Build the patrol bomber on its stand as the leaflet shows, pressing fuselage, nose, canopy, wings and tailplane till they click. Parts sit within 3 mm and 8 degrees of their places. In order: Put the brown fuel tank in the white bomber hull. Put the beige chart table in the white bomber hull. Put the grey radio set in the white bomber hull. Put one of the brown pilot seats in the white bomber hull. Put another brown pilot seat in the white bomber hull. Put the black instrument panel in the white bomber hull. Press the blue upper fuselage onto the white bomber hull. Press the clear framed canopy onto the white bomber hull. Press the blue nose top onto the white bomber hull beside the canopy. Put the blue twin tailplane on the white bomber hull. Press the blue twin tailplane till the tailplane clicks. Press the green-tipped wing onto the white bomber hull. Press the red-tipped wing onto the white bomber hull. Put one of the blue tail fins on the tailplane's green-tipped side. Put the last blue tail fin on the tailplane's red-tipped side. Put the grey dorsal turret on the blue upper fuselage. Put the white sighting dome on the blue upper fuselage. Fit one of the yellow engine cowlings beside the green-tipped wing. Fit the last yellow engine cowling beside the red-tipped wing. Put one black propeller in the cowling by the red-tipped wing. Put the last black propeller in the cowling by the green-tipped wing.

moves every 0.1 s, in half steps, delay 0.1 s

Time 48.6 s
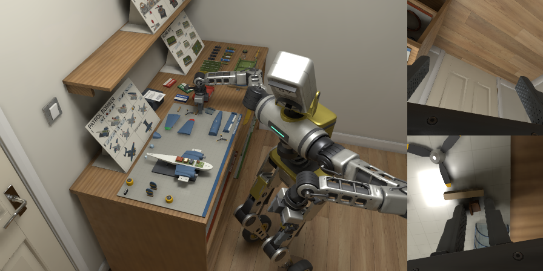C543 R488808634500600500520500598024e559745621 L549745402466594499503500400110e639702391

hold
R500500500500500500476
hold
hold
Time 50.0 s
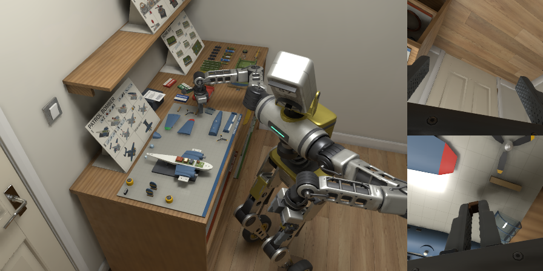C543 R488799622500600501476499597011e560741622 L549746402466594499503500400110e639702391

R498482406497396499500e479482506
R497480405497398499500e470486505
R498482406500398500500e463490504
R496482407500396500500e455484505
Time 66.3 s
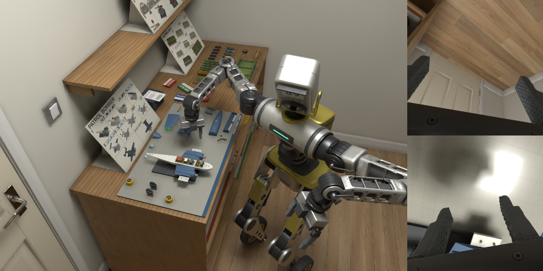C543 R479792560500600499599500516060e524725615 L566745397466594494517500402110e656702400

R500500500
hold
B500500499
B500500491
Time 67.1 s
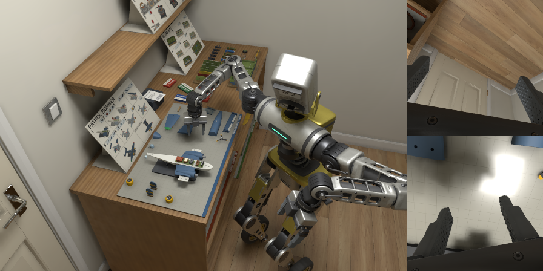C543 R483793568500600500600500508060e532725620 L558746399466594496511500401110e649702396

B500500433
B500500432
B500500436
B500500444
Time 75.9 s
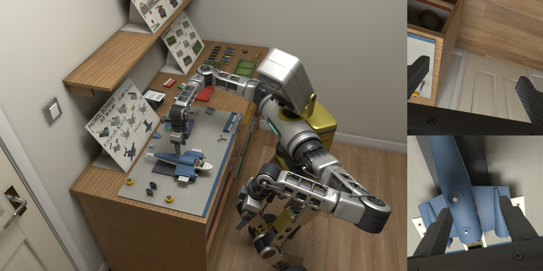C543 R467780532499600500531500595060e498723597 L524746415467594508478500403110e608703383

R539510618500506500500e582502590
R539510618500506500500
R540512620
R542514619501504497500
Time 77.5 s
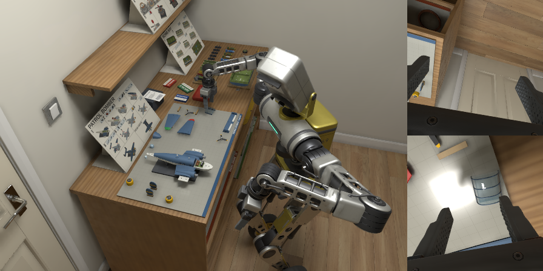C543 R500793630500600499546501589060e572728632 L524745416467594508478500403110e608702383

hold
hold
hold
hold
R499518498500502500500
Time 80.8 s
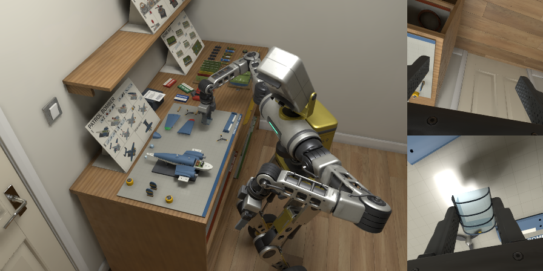C543 R496792590500600501542499591042e556728633 L524746416467594508478500403110e608702383

R486470375498494501500
R488472374500494500500
R488474374500494500500
R485478373497494499500e379482427
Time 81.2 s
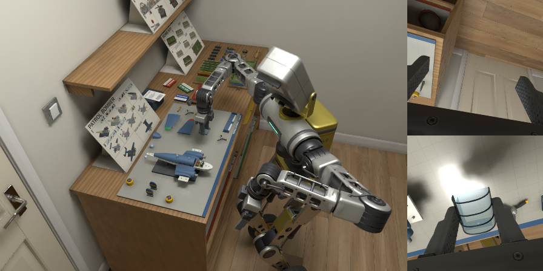C543 R493785563500600501538499593042e532726627 L524746416467594508478500403110e608702383

R485480373498494501500e386474415
R485482373498494501500e395476401
R488486374500492500500e407484392
R487488378
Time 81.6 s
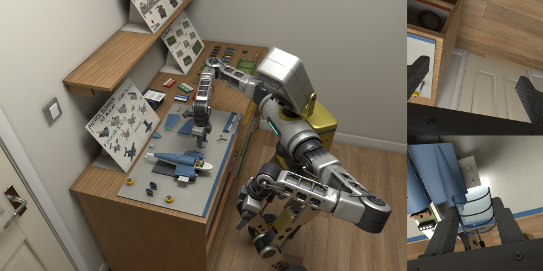C543 R490781535500600500534500594042e506721609 L524746416467594508478500403110e608703383

R490492401498496501500
R492498430498496501500
R494514464
R498532488
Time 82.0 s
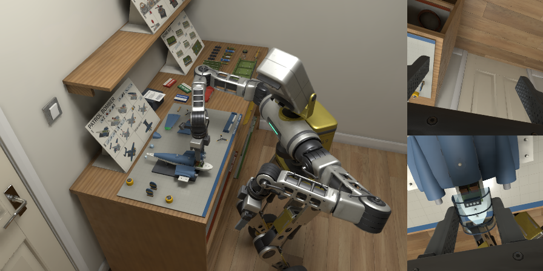C543 R488780516500600500530500595042e494720589 L524746416467594508478500403110e608703383

R500536500
R501526502
R501518502
R500512500
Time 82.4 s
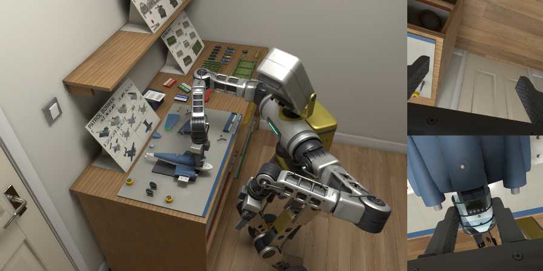C543 R488787516500600500530500595042e493723587 L524746416467594508478500403110e608703383

R500508500
hold
R500502500
hold
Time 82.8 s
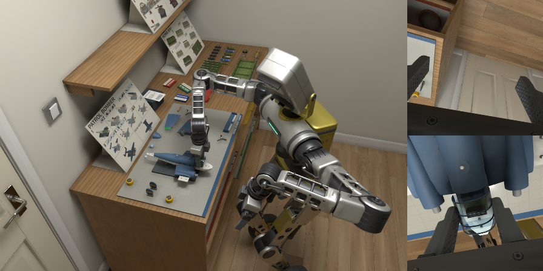C543 R488788516500600500530500595042e493724587 L524746416467594508478500403110e608703383

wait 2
R496504501
R494510502
R496510501
R498508501
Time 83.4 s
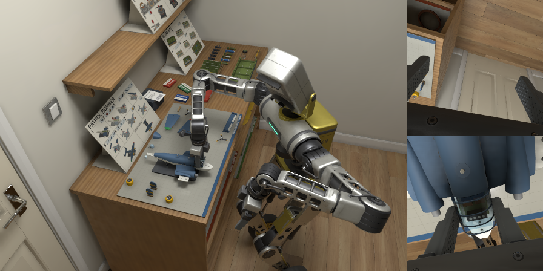C543 R488790516500600500530500595042e493724587 L524746416467594508478500403110e608703383

R498508501
R498508501
R498510501
R498512501
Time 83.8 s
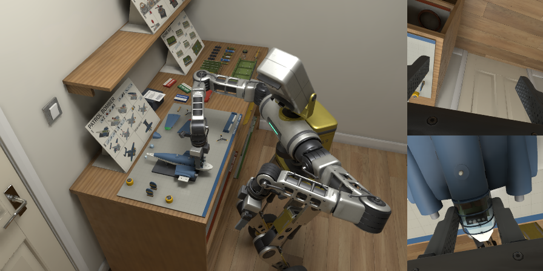C543 R488791516500600500530500595042e492725587 L524746416467594508478500403110e608703383

R498514501
R498518501
R498520501
R498522501
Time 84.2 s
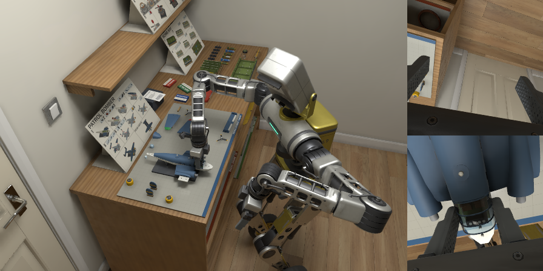C543 R488792516500600500530500595042e492726587 L524745416466594508478500403110e608703383

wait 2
R498512501
R498502501
R498500501
hold
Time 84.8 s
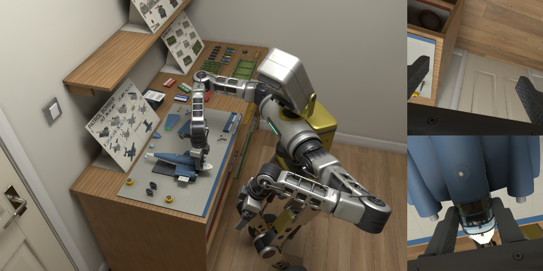C543 R488792516500600501530499595042e492726587 L524746416467594508478500403110e608703383

hold
hold
R498500501498500501510
hold
hold
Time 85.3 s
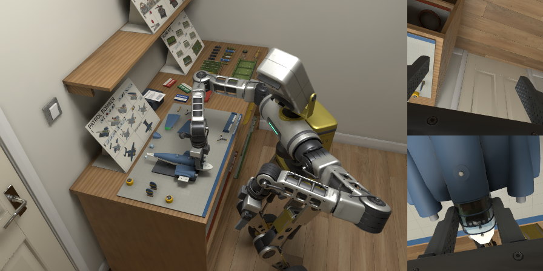C543 R488792516500600500531500595042e492726587 L524745416467594508478500403110e608703383

hold
hold
hold
R500478500
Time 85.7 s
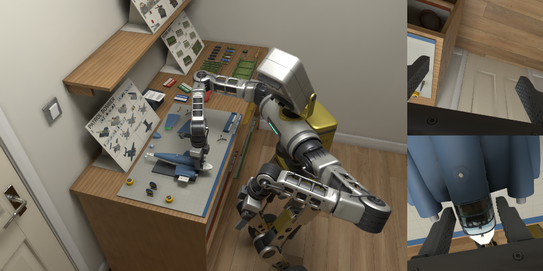C543 R487792516500600500530500595052e493726587 L524746416467594508478500403110e608703383

R497456503
R487448516e508468516
R471454535502500499506e514476531
R446468560e524488544
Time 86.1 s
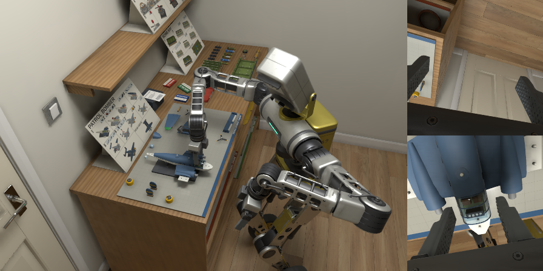C543 R485783518500600500530500595052e493722589 L524745416467594508478500403110e608703383

R427488584500502500500e533496558
R418500594
R418510594500502500500
R418520594
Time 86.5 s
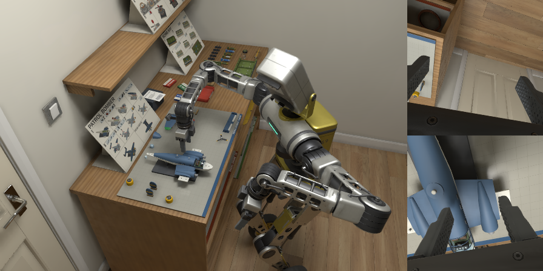C543 R470781536500600499531501595058e500721600 L524745416467594508478500403110e608703383

R418522594500502500500
R419522596
R418524594501502502500
R418526594
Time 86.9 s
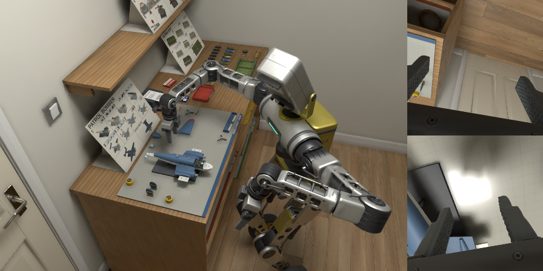C543 R452786557501600499533501595058e504724606 L524746416467594508478500403110e608703383

R418526592503502501500e488506485
R422530586e480504476
R430532579501502502500e477514468
R446526560
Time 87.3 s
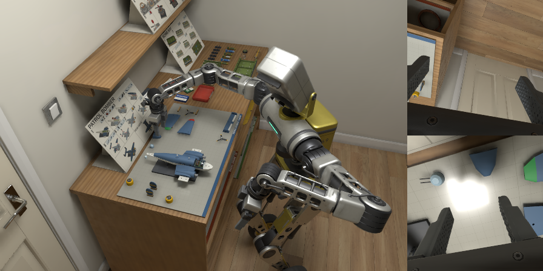C543 R435792576501600500534500594058e502725603 L524746416467594508478500403110e608702383

R464518540
R481510518
hold
R497500499
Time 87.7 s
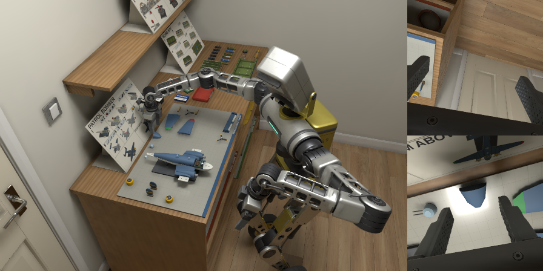C543 R429795584500600500534500594058e498728598 L524746416467594508478500403110e608702383

hold
hold
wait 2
R500518500
R502534499
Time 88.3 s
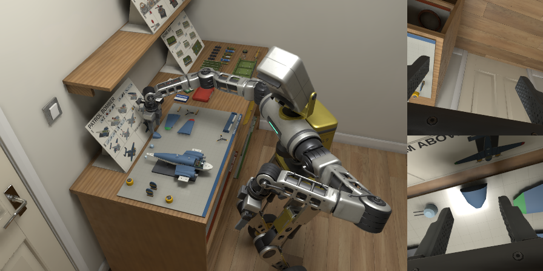C543 R428795584500600500534500594058e498728598 L524746416467594508478500403110e608702383

R501546497
R499546498
R500542500
R500532500
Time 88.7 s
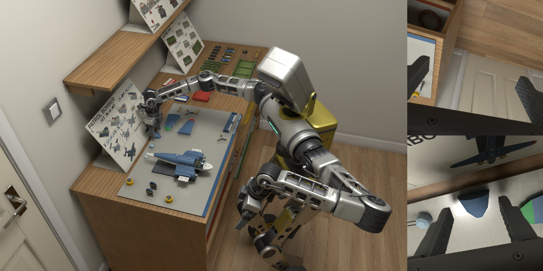C543 R429804584500600500535500594058e498732597 L524746416467594508478500403110e608702383

R500518500
hold
hold
hold
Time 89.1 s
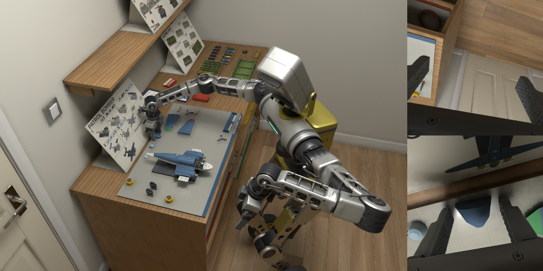C543 R429808584500600500534500594058e497734596 L524746416467594508478500403110e608702383

R500500500500500500460
R500500500500500500460
R500500500500500500460
R500500500500500500490
R505490496500500500490
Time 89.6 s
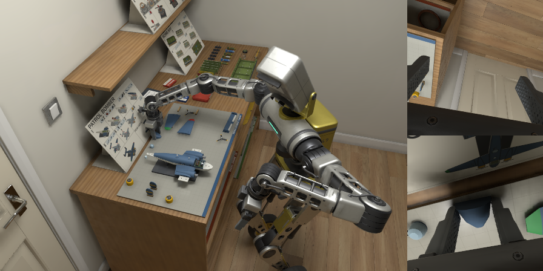C543 R429808584500600500534500594041e497734596 L524746416467594508478500403110e608702383

R511474489500500500490
R528462472
R552458446
R569458428
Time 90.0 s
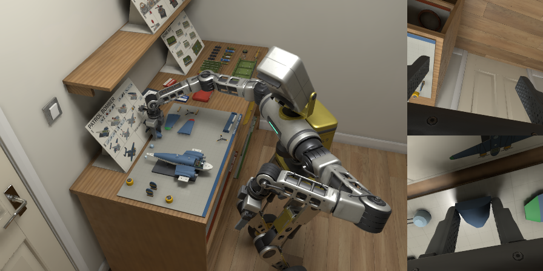C543 R432803581500600500534500594041e499732599 L524746416467594508478500403110e608702383

R578460418499498498500
R583462414
R585462414499498498500e509478512 Le500502500
R583462414
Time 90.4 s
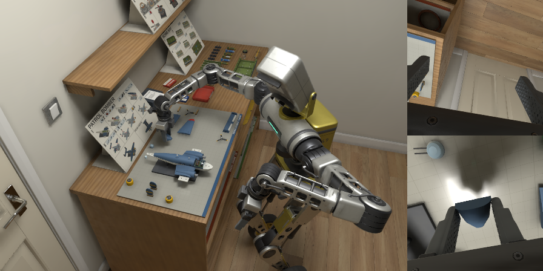C543 R448795564499600500534500594041e505727607 L524746416467594508478500403110e608702383

R585462414499498498500
R584464412
R584466412499498498500
R584468412
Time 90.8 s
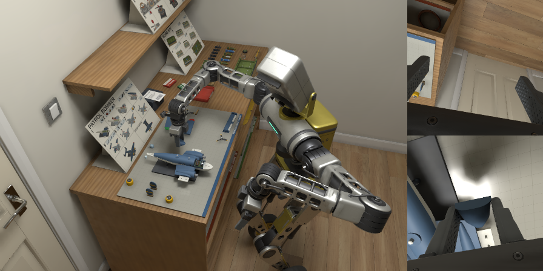C543 R466786545499600500532500595041e504724606 L524746416467594508478500403110e608702383

R584472412499498498500e469480452
R584480412e464482441
R582488413499498498500
R574496424
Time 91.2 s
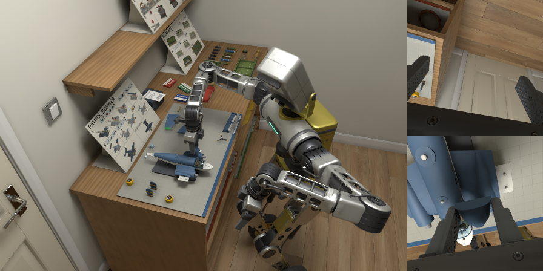C543 R484781526500600500531500595041e498720597 L524746416467594508478500403110e608702383

R557500442500498500500
R535508463
R515524483
R503534497
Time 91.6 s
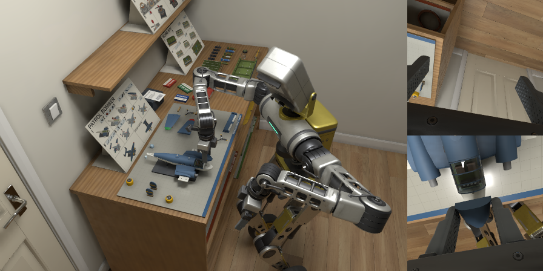C543 R496781513499600500530500595041e492720585 L524746416467594508478500403110e608702383

R500530500
R500522500
R498514501
R498510501
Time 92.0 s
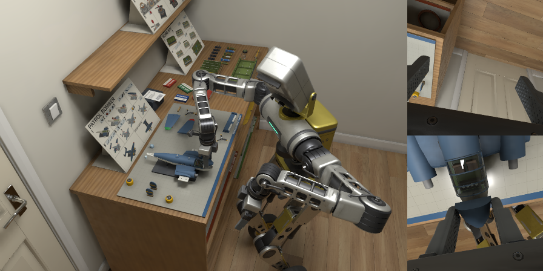C543 R497787513500600500530500595041e491723584 L524746416467594508478500403110e608702383

hold
R500502500
hold
hold
R496506501
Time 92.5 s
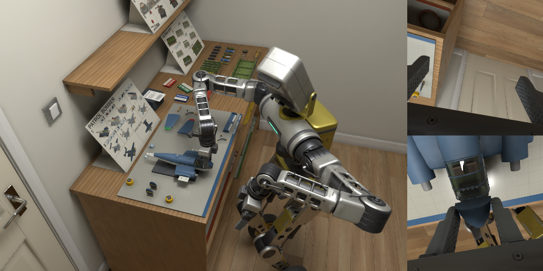C543 R497788513500600500530500595041e491724584 L524746416467594508478500403110e608702383

R494510502
R494510502
R498510501
R500508500
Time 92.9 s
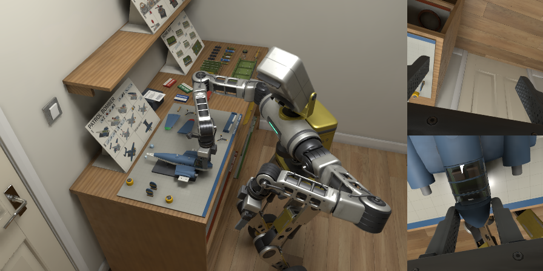C543 R496790513500600500530500595041e491725584 L524746416467594508478500403110e608702383

R500508500
R500508500
R500512500
R500514500
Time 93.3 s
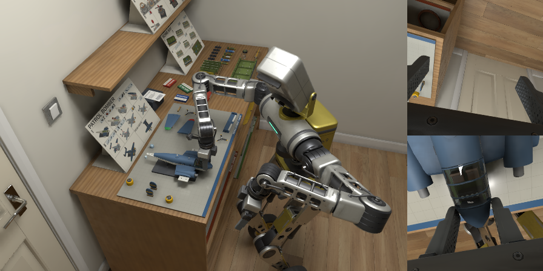C543 R496792513500600500530500595041e491726584 L524746416467594508478500403110e608702383

R500518500
R500522500
R500522500
hold
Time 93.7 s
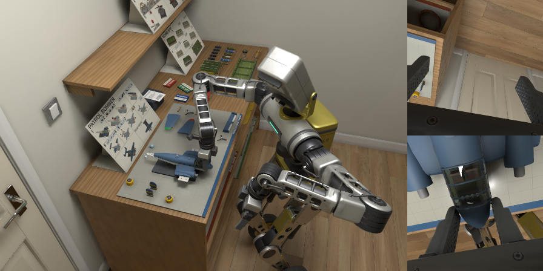C543 R496792513499600500530500595041e491726584 L524745416466594508478500403110e608702383

hold
R500512500
R500502500e499496503
Re500494500
R500500500
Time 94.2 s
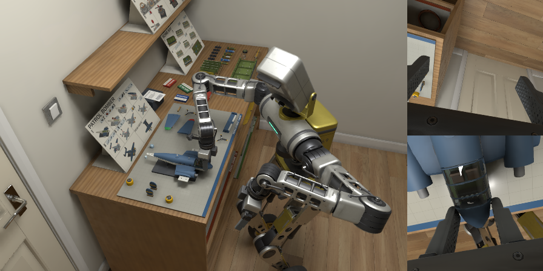C543 R496792513499600500530500595041e491726584 L524746416467594508478500403110e608703383

hold
hold
R500502500500500500510
hold
R500500500
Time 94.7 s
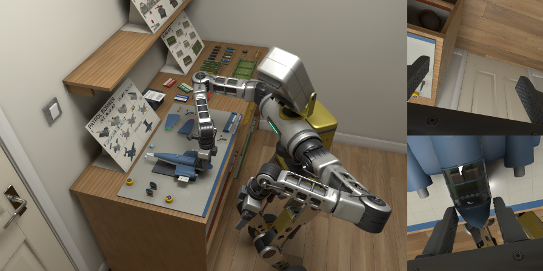C543 R496792513499600500530500595051e491725584 L524745416467594508478500403110e608702383

hold
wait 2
R500480500
R499460503
R496452519500492500500
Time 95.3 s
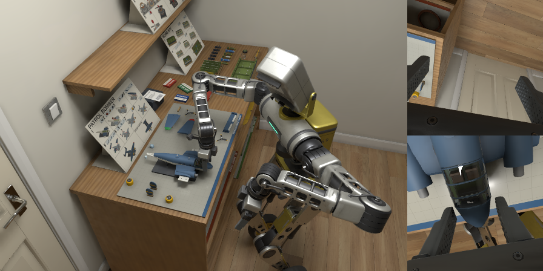C543 R496791513500600500530500595051e491725584 L524746416467594508478500403110e608702383

R492454542500482500500
R488472575499468498500
R487492604500458500500
R492508619500452500500
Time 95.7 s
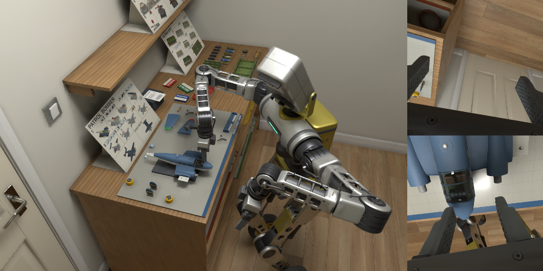C543 R494782522500600500517500599051e496721594 L524746415467594508478500403110e608702383

R501514620502450499500
R511514618502448499500
R518514618502448499500
R526514617500448500500
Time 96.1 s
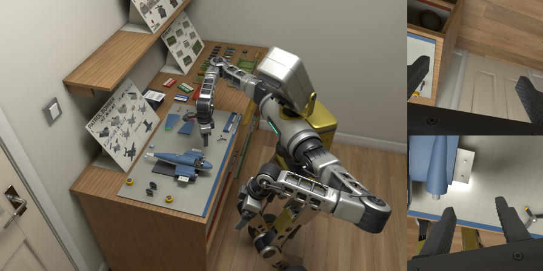C543 R494784548500600500480500598051e515724617 L524746416467594508478500403110e608702383

R533516614500450500500
R543516610502452499500e639514545
R548518608502452499500e643518533
R555520603500452500500e651512519
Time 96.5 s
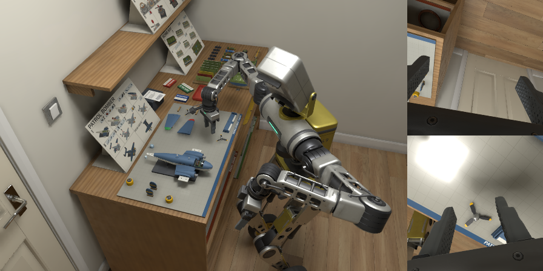C543 R501787573500600500446500584051e544727631 L524746416467594508478500403110e608702383

R561522603500454500500e648502501
R566522599503454501500e640494485
R568524594503456501500e628490472
R570524587502460499500e613484465
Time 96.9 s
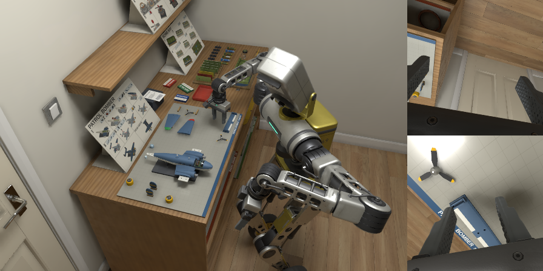C543 R514792595500600500421500561051e576728632 L524746416467594508478500403110e608703383

R566522577502464499500e595486463
R552518557500472500500
R536512538500482500500
R519506521502490499500
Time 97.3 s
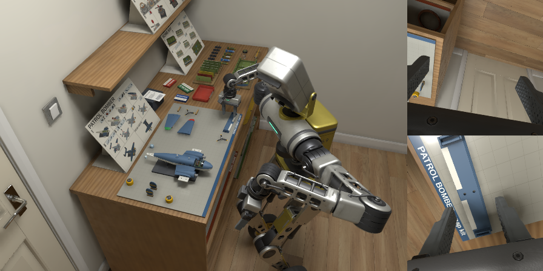C543 R528797611500600500408500538051e597725624 L524746416467594508478500403110e608702383

hold
hold
hold
hold
R498514501e493492505
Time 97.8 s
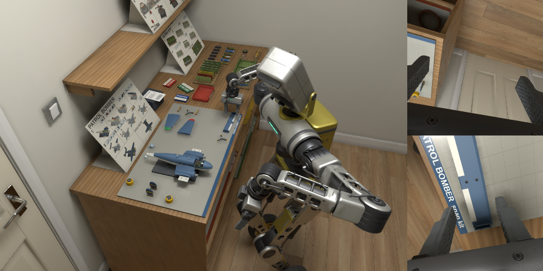C543 R530797614500600500406500534051e600724623 L524746416467594508478500403110e608702383

R498530501e480482510
R500538500e478486511
R500538500e478488511
R500534500e480490510
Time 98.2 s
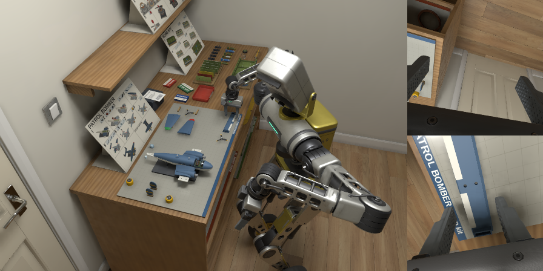C543 R530801614500600501406500534051e597721624 L524745416467594508478500403110e608702383

R500526500e484488508
R500514500
hold
hold
